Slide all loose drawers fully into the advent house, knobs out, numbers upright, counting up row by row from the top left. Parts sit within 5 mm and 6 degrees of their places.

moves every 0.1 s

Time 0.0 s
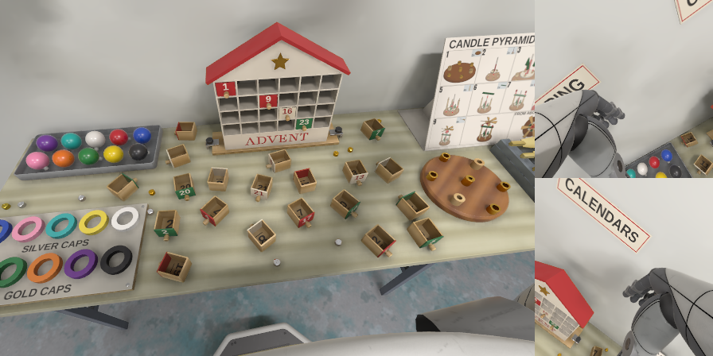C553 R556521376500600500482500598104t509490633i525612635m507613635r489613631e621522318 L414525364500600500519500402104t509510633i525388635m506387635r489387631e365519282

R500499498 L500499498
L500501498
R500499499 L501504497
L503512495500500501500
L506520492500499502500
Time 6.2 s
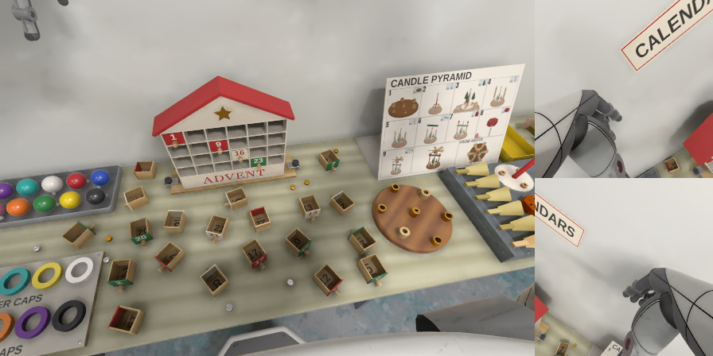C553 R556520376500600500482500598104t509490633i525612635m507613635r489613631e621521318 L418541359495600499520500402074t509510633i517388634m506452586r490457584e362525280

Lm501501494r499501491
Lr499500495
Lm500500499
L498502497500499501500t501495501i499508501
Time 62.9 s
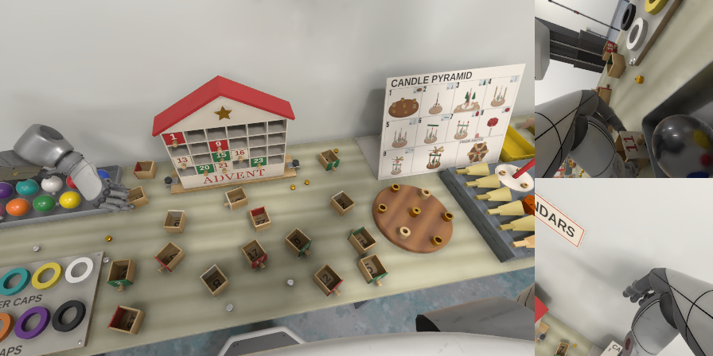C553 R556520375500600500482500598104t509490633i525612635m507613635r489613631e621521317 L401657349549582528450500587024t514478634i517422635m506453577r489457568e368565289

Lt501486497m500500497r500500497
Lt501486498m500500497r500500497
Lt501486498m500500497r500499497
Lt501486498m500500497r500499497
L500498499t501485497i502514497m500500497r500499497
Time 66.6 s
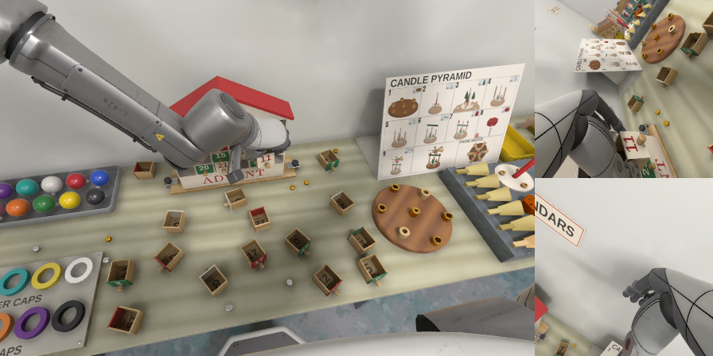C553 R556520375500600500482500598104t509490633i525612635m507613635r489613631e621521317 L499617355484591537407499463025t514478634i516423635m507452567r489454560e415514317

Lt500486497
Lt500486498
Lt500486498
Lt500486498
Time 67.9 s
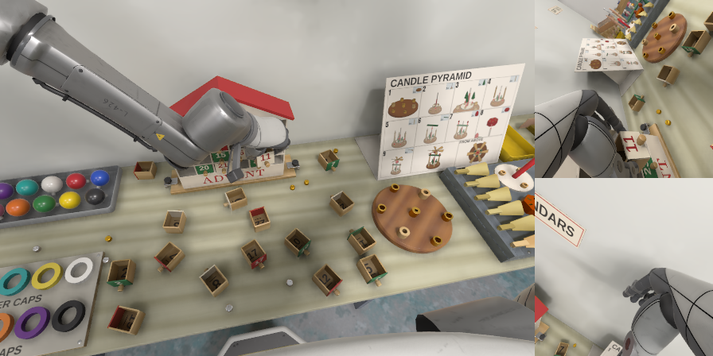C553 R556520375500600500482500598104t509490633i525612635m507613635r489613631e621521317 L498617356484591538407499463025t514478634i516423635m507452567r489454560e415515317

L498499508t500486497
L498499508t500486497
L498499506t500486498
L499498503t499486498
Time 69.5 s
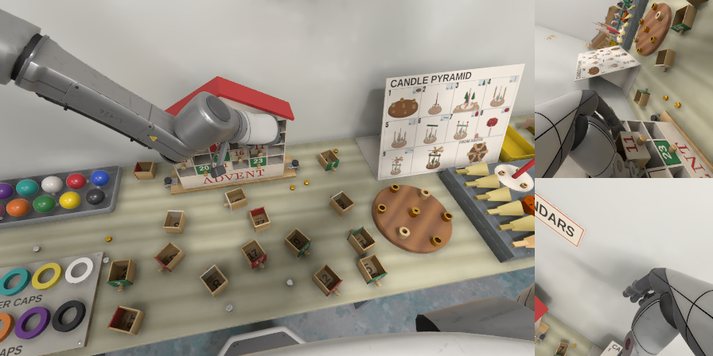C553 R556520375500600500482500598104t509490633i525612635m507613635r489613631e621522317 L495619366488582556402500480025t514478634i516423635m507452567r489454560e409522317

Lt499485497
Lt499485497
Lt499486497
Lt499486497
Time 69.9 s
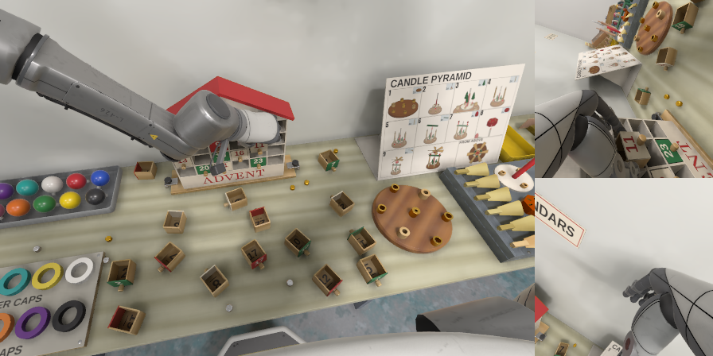C553 R556520375500600500482500598104t509490633i525612635m507613635r489613631e621522317 L495619368488582556402500480025t514479634i516423635m507452567r489454560e409523317

Lt500493499i501507499
Lt500499500i500499500
Lt500501500
Li500499500
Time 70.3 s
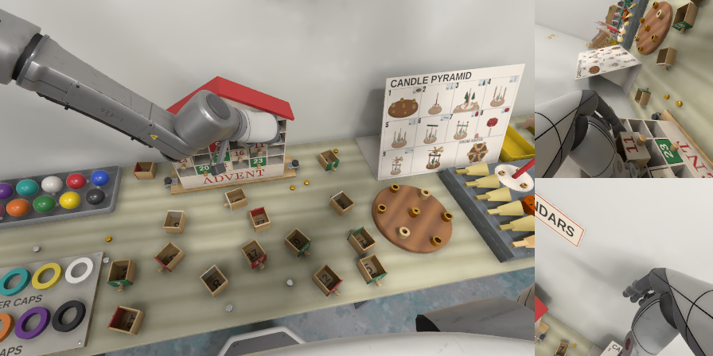C553 R556520375500600500482500598104t509490633i525612635m507613635r489613631e621522317 L495619368488582556402500480028t513480634i516422635m507452567r489454560e409523317

Li500499500
Lt500501500i500499500
Lt499504500i500496500
hold
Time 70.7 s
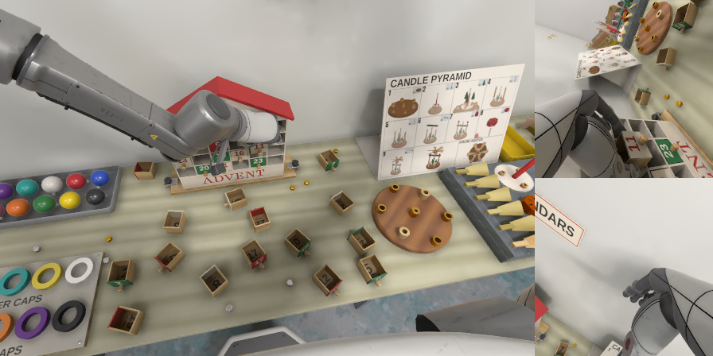C553 R556520375500600500482500598104t509490633i525612635m507613635r489613631e621522317 L495619368488582556402500480031t513483634i516419635m507452567r489454560e409523317

Lt500502500i500497500m500501503r500501502
Li500498500m500501506r500501506
L500499496i500497500m500501506r500501507
L501499490m500500507r500501506
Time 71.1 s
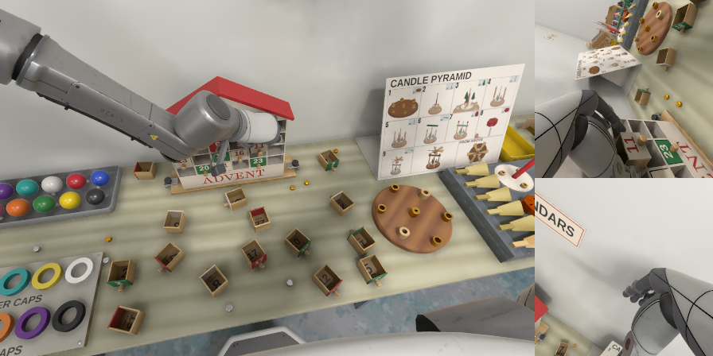C553 R556520375500600500482500598104t509490633i525612635m507613635r489613631e621522317 L495619367488582556402500480034t513484634i516416635m507453573r489455566e409523317

L502500483m500500506r500501505
L502501478m500500506r500501504
L500504477r500501503e499501500
L495506480e498505500
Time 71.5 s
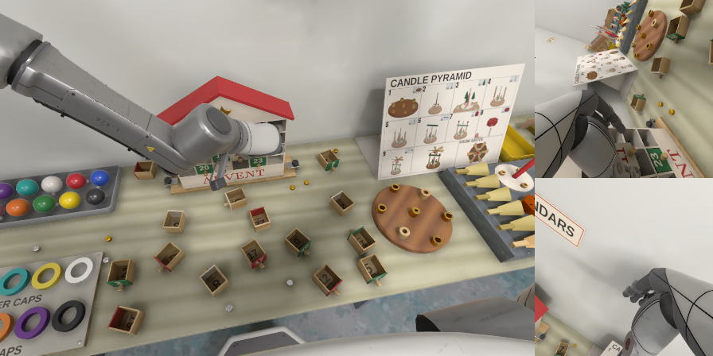C553 R556520375500600500482500598104t509490633i525612635m507613635r489613631e621521318 L496620359489582556402500480034t513484634i516415635m507453580r489456571e409522317

L489507486e490508498
L482507492e484509496
L480506496e484508495
L483503499
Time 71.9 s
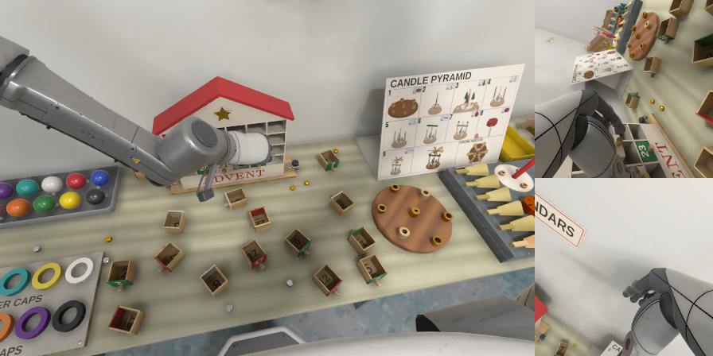C553 R556521375500600500482500598104t509490633i525612635m507613635r489613631e621522317 L489623356489582556402500480034t513484634i516415635m507453580r489457571e403525316

L489500503
L494499508
L497499511
L497499512
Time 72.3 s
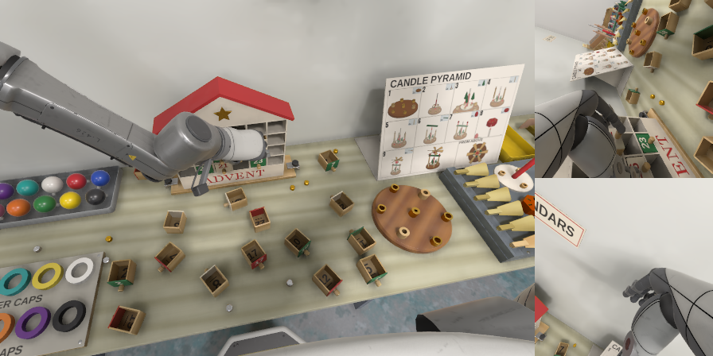C553 R556521375500600500482500598104t509490633i525612635m507613635r489613631e621522317 L487623360488582556402500480034t513484634i516415635m507453580r489457571e401526315

L497498511
L497499509
L498499506
hold
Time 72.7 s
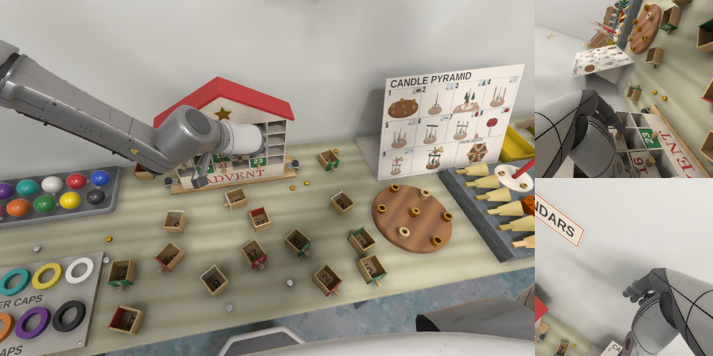C553 R556521375500600500482500598104t509490633i525612635m507613635r489613631e621522317 L487623363489582556402500480034t513484634i517415635m507453580r489457571e401526315

L499499501
hold
hold
L500498495t500503500i499496500
L500497489500500500500i499495500
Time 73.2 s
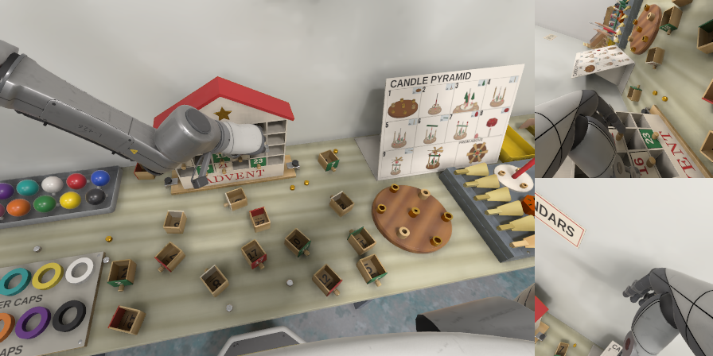C553 R556521376500600500482500598104t509490633i525612635m507613635r489613631e621522317 L487623362489582556402500481036t513485634i516413635m507453580r489457571e400526315

L496494483500504500500
L490492478500508500500i500499500
L482494472500514500500i500501500
L475498467500518499500
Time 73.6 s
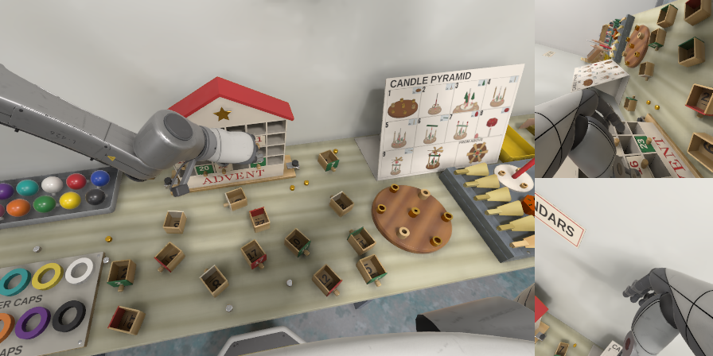C553 R556521375500600500482500598104t509490633i525612635m507613635r489613631e621522317 L482621353497582557400500495039t512487634i516411635m507453580r489457571e393525311

L470502464500522499500
L467504462499524500500
L465505460499524500500
L464506458499524500500
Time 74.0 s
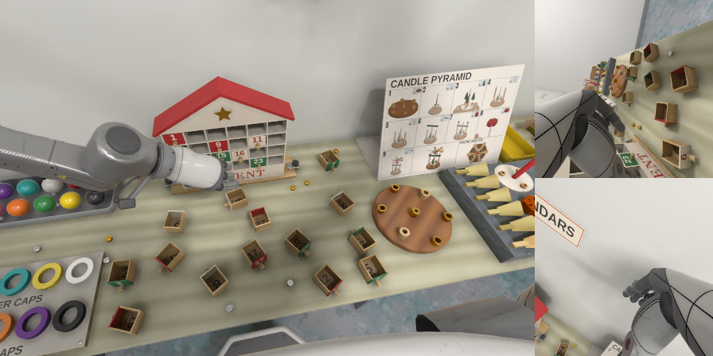C553 R556521375500600500482500598104t509490633i525612635m507613635r489613631e621522317 L470622338515582555404500527038t512487634i516412635m507453580r489457571e373532296

L462507456499524500500
L462507456499523500500
L462506456499522500500
L462506456499521500500
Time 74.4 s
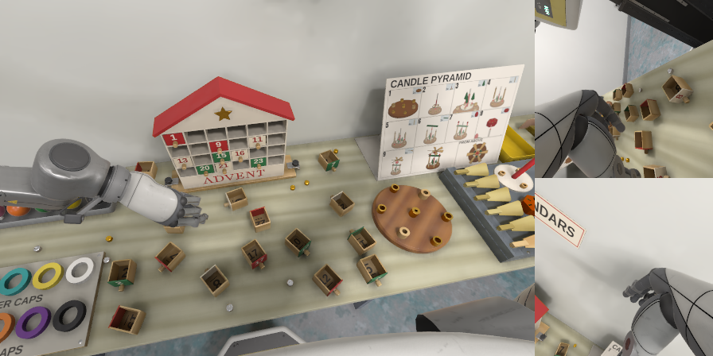C553 R556521376500600500482500598104t509490633i525612635m507613635r489613631e622522318 L456625320532582547417500556038t512487634i516412635m507453580r489457571e358538277

L463507457499521500500
L463507457499521501500
L463507457499521501500
L463507457499521501500
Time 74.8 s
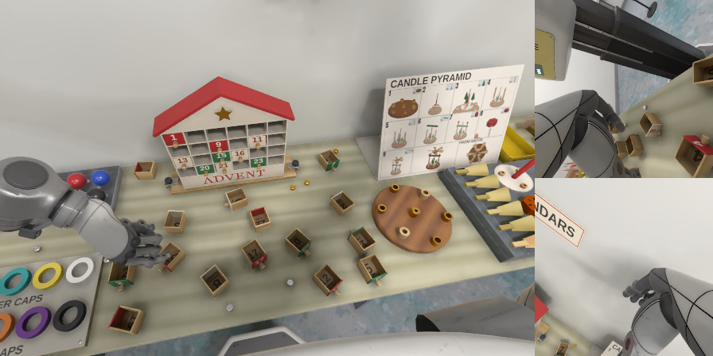C553 R556521376500600500482500598104t509490633i525612635m507613635r489613631e621522318 L441628302544582536436500577038t512487634i516412635m507453580r489457571e351538262

L464506458499522500500
L466506459499524500500
L469506463499525501500
L472505468499525501500
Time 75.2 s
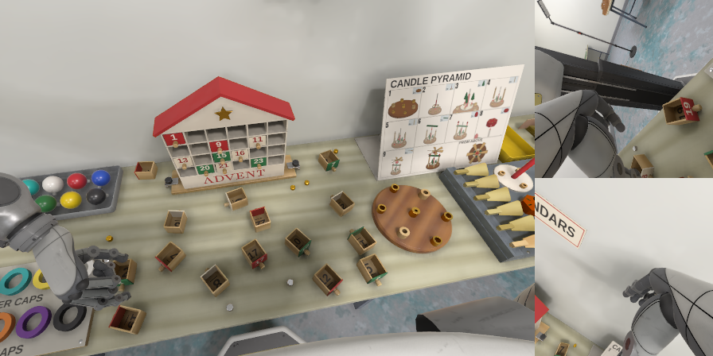C553 R556520376500600500482500598104t509490633i525612635m507613635r489613631e621522318 L428630286553582520465500594038t512487634i516412635m507453580r489457571e348537252

L477504474499525501500
L482503480499525501500
L487504486499524501500
L491506490499523501500
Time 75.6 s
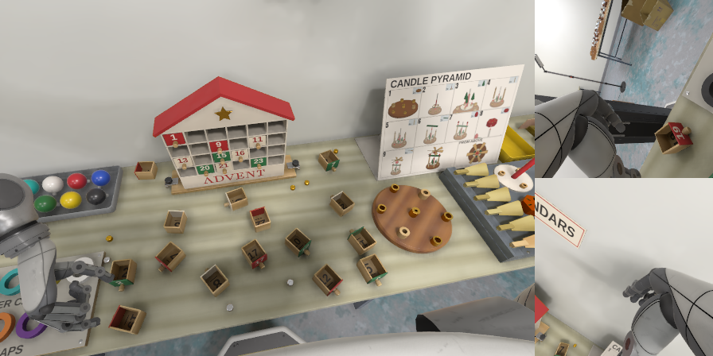C553 R556521376500600500482500598104t509490633i525612635m507613635r489613631e621522318 L421632277557582501498500600038t512487634i516412635m507453580r489457571e349537254

L493510492500520501500
L495513493500516501500
L497515495500510501500
L498515497500506501500
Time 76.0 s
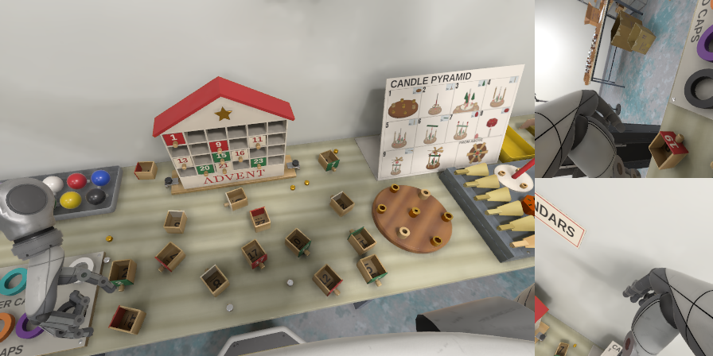C553 R556521376500600500482500598104t509490633i525612635m507613635r489613631e621522318 L419637275556583490517500598038t512487634i516412635m507453580r489457571e351540261

L499510498
L500504499
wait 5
L501499499
hold
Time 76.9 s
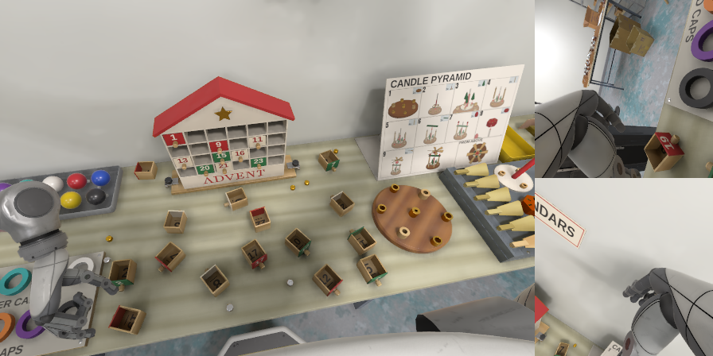C553 R556521376500600500482500598104t509490633i525612635m507613635r489613631e621522318 L419639274555583489519500598038t512487634i516412635m507453580r489457571e351542263

hold
hold
L500506499e503502507
L500514499
L499523500
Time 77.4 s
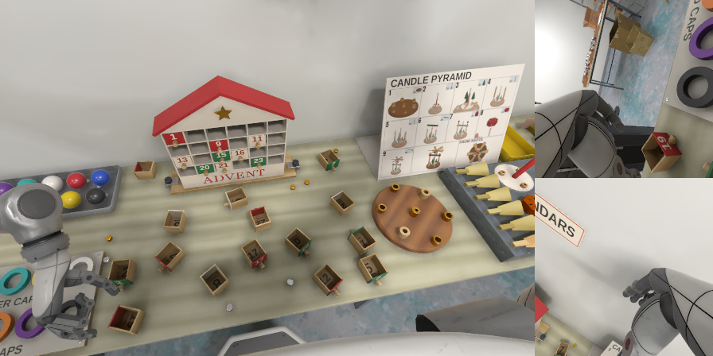C553 R556520376500600500482500598104t509490633i525612635m507613635r489613631e621522318 L419641275555583489519500598038t512487634i516412635m507453580r489457571e352542265

L499529500i500502500
L499531499t500497500i500505500
L500528499t501494500i500508500
L501521499t501491500i500510500
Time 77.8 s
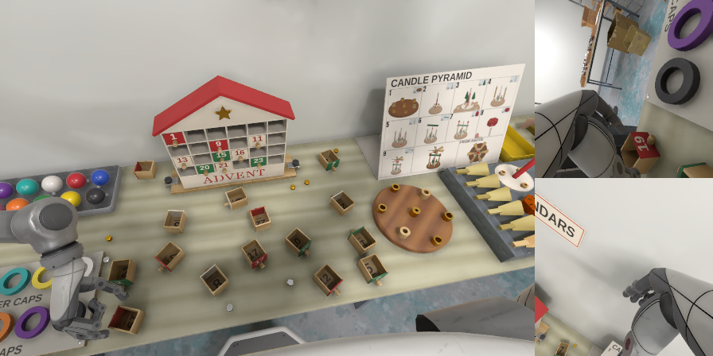C553 R556520376500600500482500598104t509490633i525612635m507613635r489613631e621522318 L419652275555583489519501598036t513486634i516415635m507453580r489457571e353550268

L501515499t501491500i500507500
L500507499t501492500i500505500
L500502499t499502500
Lt499497499i501509498m500500498r500500498
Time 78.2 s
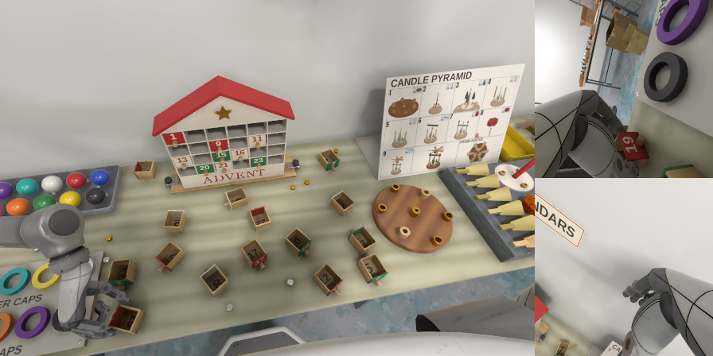C553 R556520376500600500482500598104t509490633i525612635m507613635r489613631e621522318 L419658275555583489519500598026t514479634i516421636m507453580r489457571e354553269

Lt500492498i502514497m500500496r500500497
Lt501487497i502513497r500500497
Lt501484497i501513497m500500497r500500497
Lt501485497m500500497r500500497
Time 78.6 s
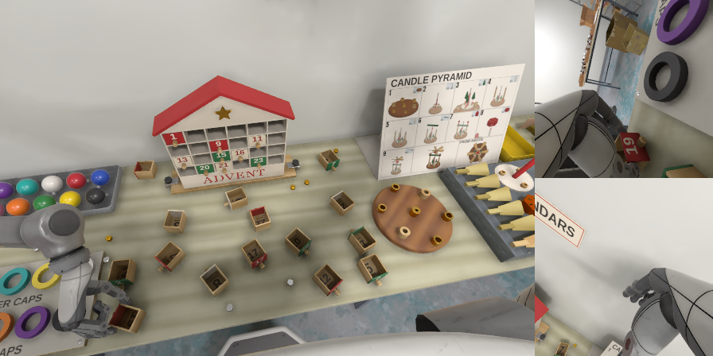C553 R556520376500600500482500598104t509490633i525612635m507613635r489613631e621522318 L419658275555583489519500598025t514480634i517424635m507453576r489457568e354553269

Lt501485498m500500497r500500497
Lt501485498m500500497r500500497
Lt501485498m500500497r500499497
L500498499t501485497m500500497r500499497
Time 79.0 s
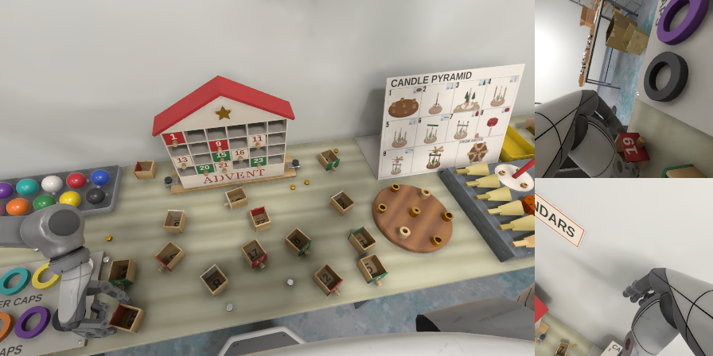C553 R556520376500600500482500598104t509490633i525612635m507613635r489613631e621522318 L419658275555583489519500598025t514480634i516424635m507453572r489456563e354553269

L500492499t501485497i502514497m500500497
L500484500t501485497m500499497r500499498
L502475503500496500500t501486497
L505471508500491500500t501486497m500499498r500499499
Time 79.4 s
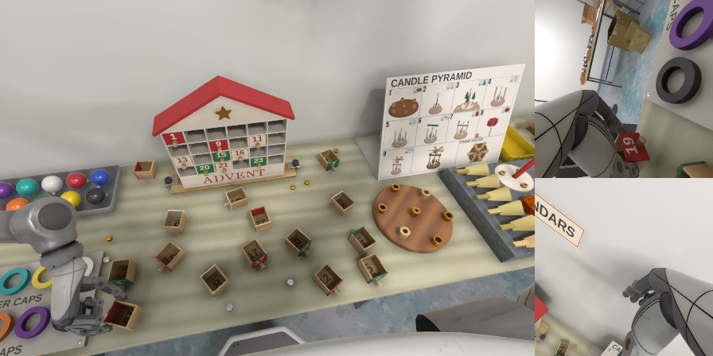C553 R556520376500600500482500598104t509490633i525612635m507613635r489613631e621522318 L419650276555583491515500599025t514479634i516424635m507452568r489455561e353549267

L508475514500485501500t501486497r499498499e497484492
L510482519500480502500t501486498
L513488525500475502500t501486498
L516492530500472502500t501486498
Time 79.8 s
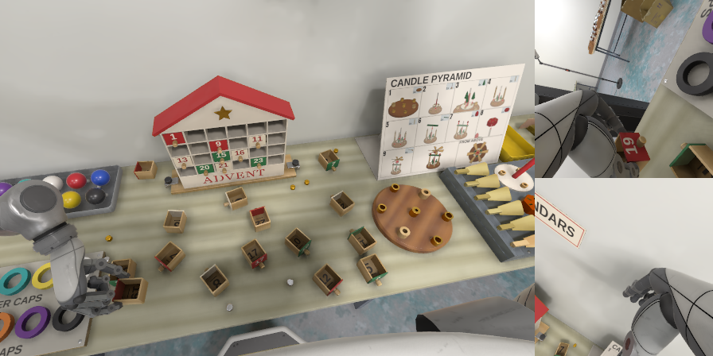C553 R556520376500600500482500598104t509490633i525612635m507613635r489613631e621522318 L424644285552585508485500599026t514480634i516424635m507452567r488453560e351544264

L518495533500470502500t501485497
L519496536500469501500t501485497
L521496539500469501500t501485497
L522495542500469502500t501486498
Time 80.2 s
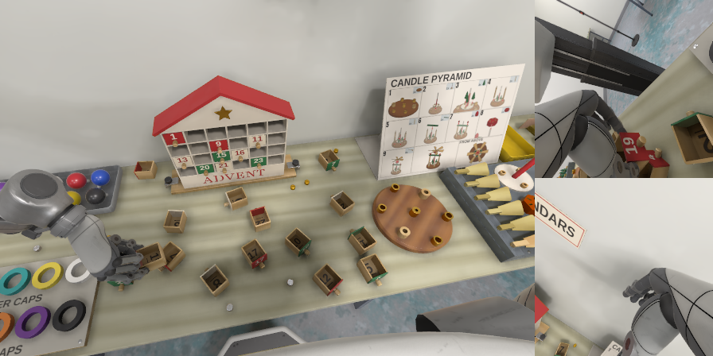C553 R556520376500600500482500598104t509490633i525612635m507613635r489613631e621522318 L431642302542587527446500584026t514479634i516424635m507452567r488453560e351546264

L523495544499469502500t501486498e507503515
L524495546499469501500t501486498e508502519
L524495546500469501500t501485497
L523495544500469501500t501485497
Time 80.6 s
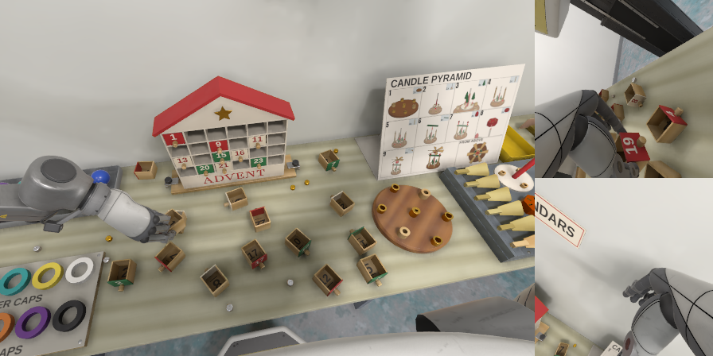C553 R556520376500600500482500598104t509490633i525612635m507613635r489613631e621522318 L440641321525588540415500553026t514480634i516424635m507452567r488453560e354546271

L522495540499469501500t501485497
L520495536499469501500t501486497
L518495530499469501500t501486498
L515496525499469500500t501486497
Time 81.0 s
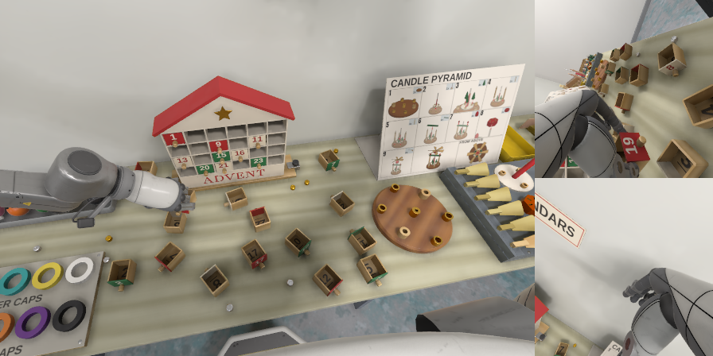C553 R556520376500600500482500598104t509490633i525612635m507613635r489613631e621522318 L447639336505590544401499512026t514480634i516424635m507452567r488453560e360542281

L512497519499470500500t501485498
L509498515499471500500t501485497
L506498512499474500500t501485497
L504499512499478500500t501485497
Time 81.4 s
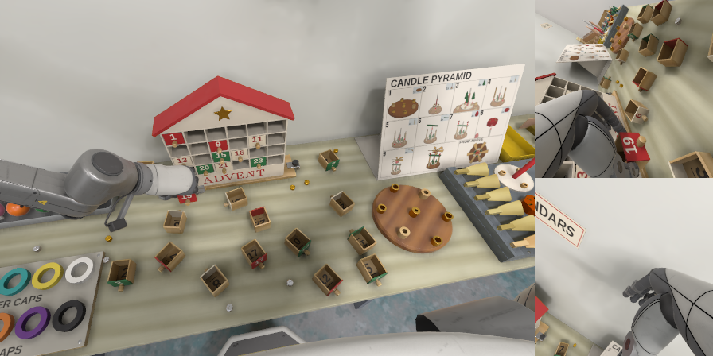C553 R556520376500600500482500598104t509490633i525612635m507613635r489613631e621522318 L449639342489591540404500474025t514479634i516424635m507452567r488453560e368536291

L502499512499485500500t501486498
L501499512500491500500t501486498
L499499508t501486498
L500499502501498500500t501485497
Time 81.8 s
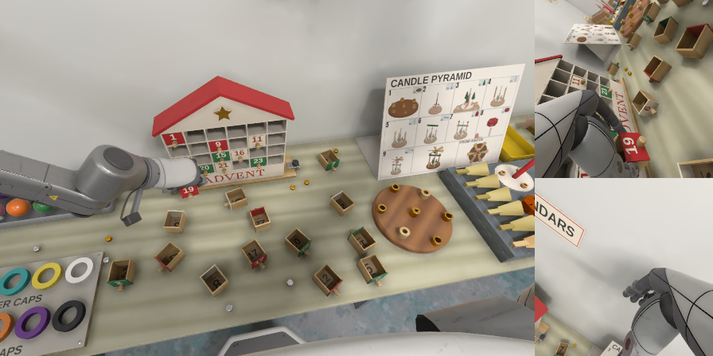C553 R556520376500600500482500598104t509490633i525612635m507613635r489613631e621522317 L449639346484591537407499463026t514480634i516424635m507452567r488453560e371535295

Lt501485497
Lt501485497
Lt501486497
Lt501486497
L499500500500501500500t501486497
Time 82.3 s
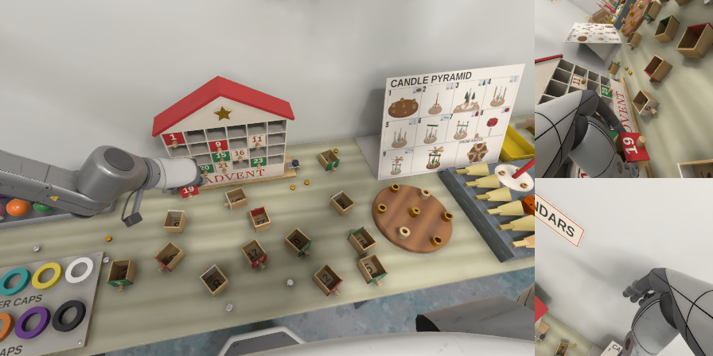C553 R556520376500600500482500598104t509490633i525612635m507613635r489613631e621522318 L449638347484591538408500462026t514479634i516424635m507452567r488453560e372535295

L499500503t501486498
L498500506t501486498
L498499509t501486498
L498499508t501485498
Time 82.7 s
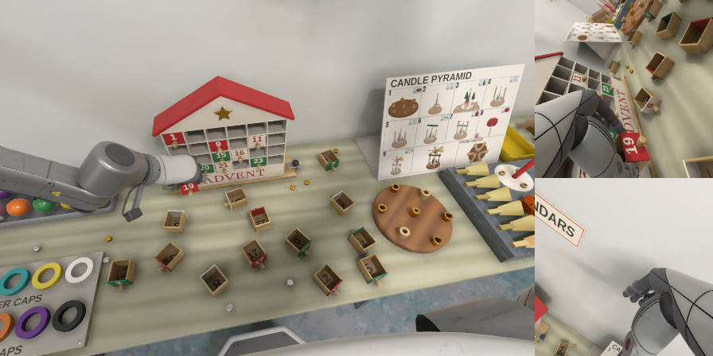C553 R556520376500600500482500598104t509490633i525612635m507613635r489613631e621522318 L449639350484591538407500463026t514480634i516424635m507452567r488453560e372536296

L499499506t501485497
L499498504t501485497
L500497502501501500500t501485497
L499498500503503501500t501486498
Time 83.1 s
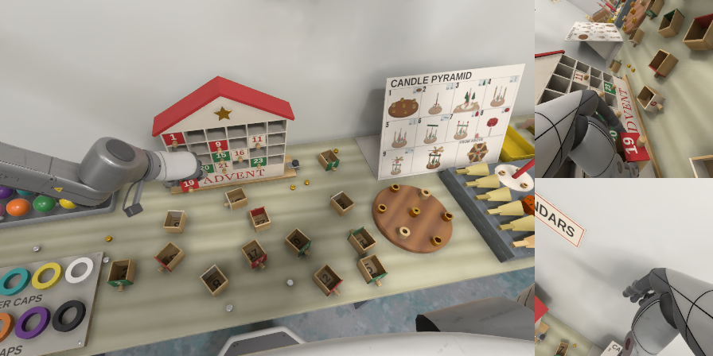C553 R556520375500600500482500598104t509490633i525612635m507613635r489613631e621522317 L449638352485591539407500464026t514479634i516424635m507452567r488453560e372535296

L498500499506506502500t501486498
L496502499509509502500t501486498
L495504499510510502500t501485497
L494504501509509502500t501485497i502513497
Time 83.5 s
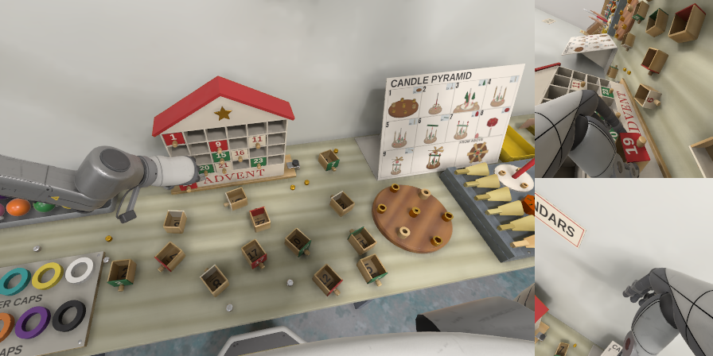C553 R556520376500600500482500598104t509490633i525612635m507613635r489613631e621522318 L447639352487585551403500475026t514480634i516425635m507452567r488453560e369541293

L495503504506506502500t501485497
L497502506503504501500t501485497
L498501509t501485497
L498500510t501485497
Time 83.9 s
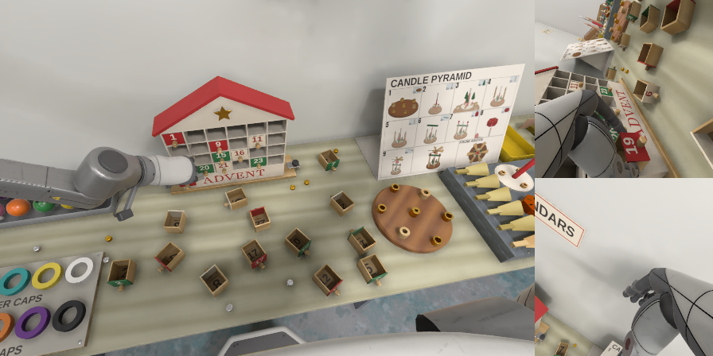C553 R556520376500600500482500598104t509490633i525612635m507613635r489613631e621522318 L446640356488583555402500480026t514480634i517424635m507452567r488453560e367545291

L498499511t501486498
L499499508t501486498
L499499503t501486498
Lt501485497
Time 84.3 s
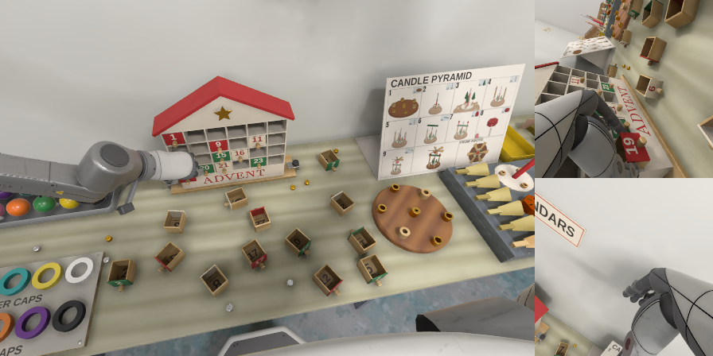C553 R556520375500600500482500598104t509490633i525612635m507613635r489613631e621522317 L445640358488583555402500480026t514480634i517425635m507452567r488453560e367545291

Lt501485497
Lt501485497
Lt500492499i500507499
Lt500501500i500501500
Li500499500
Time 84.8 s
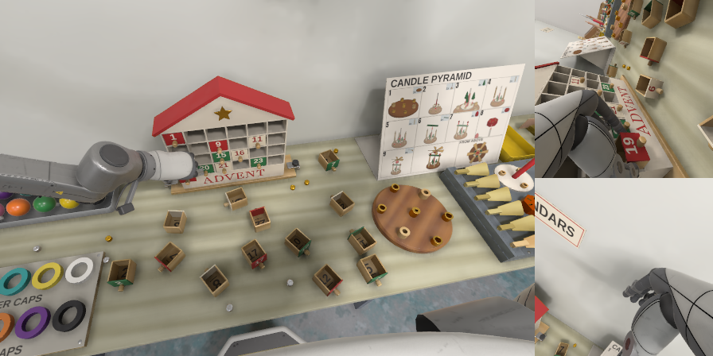C553 R556520376500600500482500598104t509490633i525612635m507613635r489613631e621522317 L445640358488583555402500480028t513481634i516424635m507452567r488453560e367545291

Lt500501500
Li500499500
Lt500501500i500499500
Lt499504500i500496500
hold
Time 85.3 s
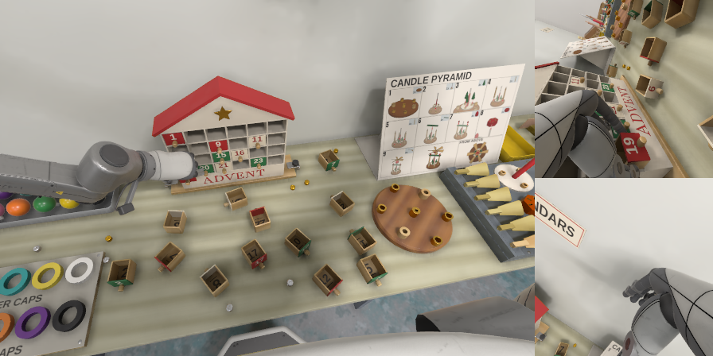C553 R556520375500600500482500598104t509490633i525612635m507613635r489613631e621522317 L445640358488583555402500480030t513483634i517421635m507452567r488453560e367545291

Lt500502500i500496500m500501503r500501503
Lt500499500i500497500m500502507r500501505
L500499496t500499500i500496500m500502508r500501506
L501499490m500501508r500501506
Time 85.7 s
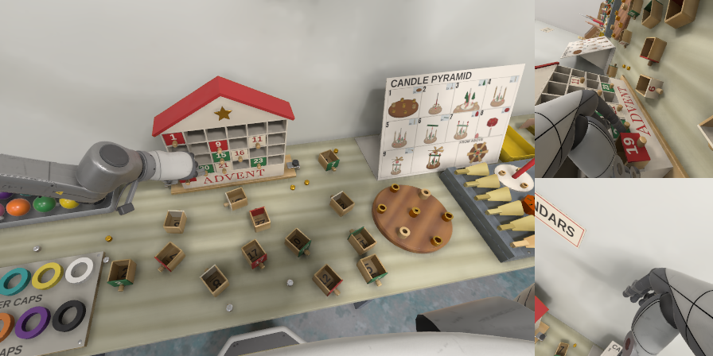C553 R556520375500600500482500598104t509490633i525612635m507613635r489613631e621522317 L446640358488583555402500480033t513484634i517416635m507454574r489454565e367545291

L503500483m500499506r501501505
L504502477r501502504e499498499
L506504477
L509506483m500500501r500501502
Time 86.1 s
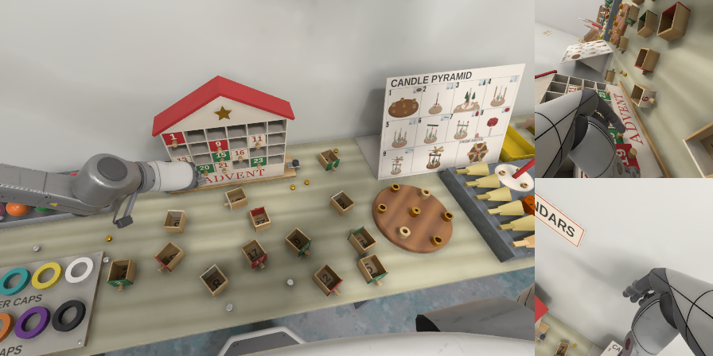C553 R556520375500600500482500598104t509490633i525612635m507613635r489613631e621522318 L447641351488583555402500480034t513484634i517415635m507453579r489456570e367544291

L513508491
L517509497
L516507502
L512503504
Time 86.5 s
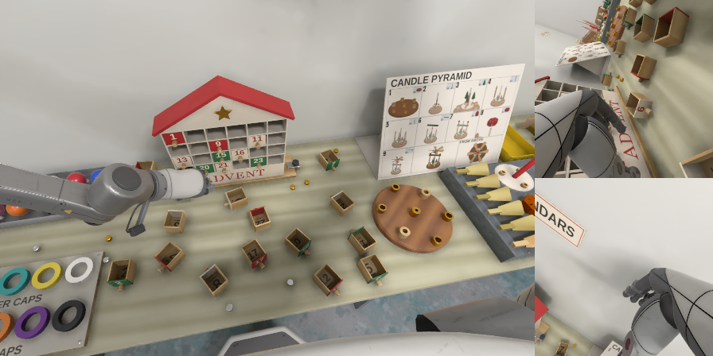C553 R556520376500600500482500598104t509490633i525612635m507613635r489613631e621521318 L453644349488583555402500479034t513484634i517415635m507453580r489456571e370547295

L506499506
L501498509
L498499512
L497499513
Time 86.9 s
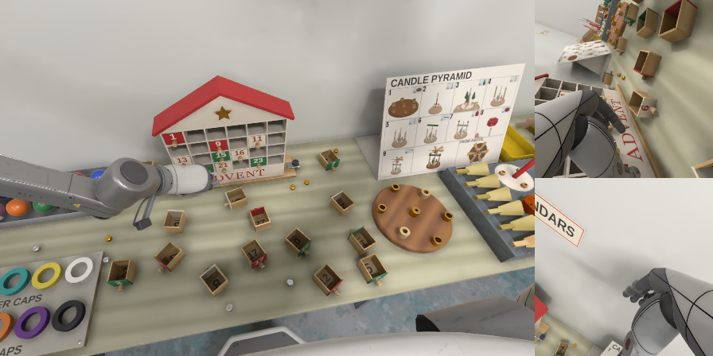C553 R556520375500600500482500598104t509490633i525612635m507613635r489613631e621521318 L455644352488583555402500480034t513484634i517415635m507453580r489456571e372548297

L498499512
L498499511
L499499507
hold
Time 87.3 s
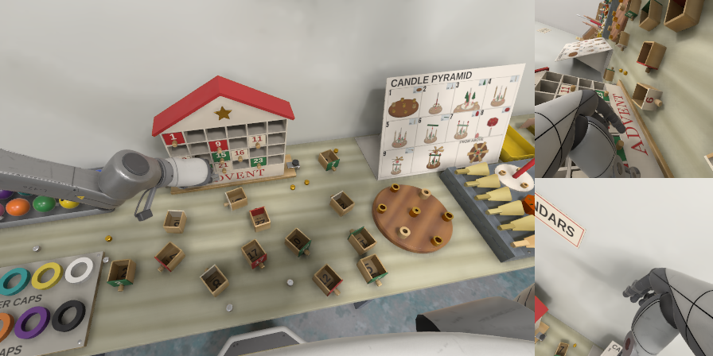C553 R556520376500600500482500598104t509490633i525612635m507613635r489613631e621521317 L454645357488583555402500480035t513485634i517415635m507453580r489456571e373548297

hold
Lt500499500
hold
L500499497t500501500i500497500
L501498493
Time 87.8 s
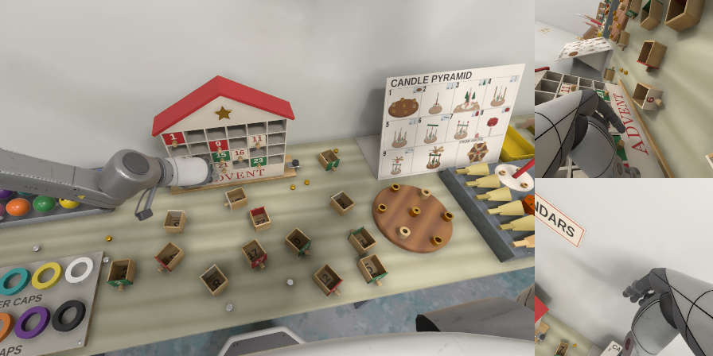C553 R556520376500600500482500598104t509490633i525612635m507613635r489613631e621521318 L454644357488583555402500479036t513485634i517414635m507453580r489456571e373548297

L501494490499500499500t500502500
L500490489496501499500t500501500
L500488490492502499500
L499490493489503498500
